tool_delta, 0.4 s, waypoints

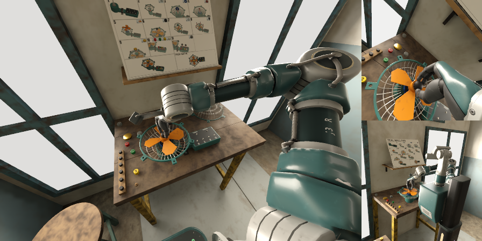R -74 357 338, 0 100 -1, -45 0 89, 19, tips 14 29 124, 24 64 126, 6 62 125, -10 41 57, -22 41 51. Base. Head -21 43. Camera 499, -1 66 75, 100 2 0

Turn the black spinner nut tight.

R499501502498500604485t505519494i498490497m500491496r500500500l500500500 B500500500
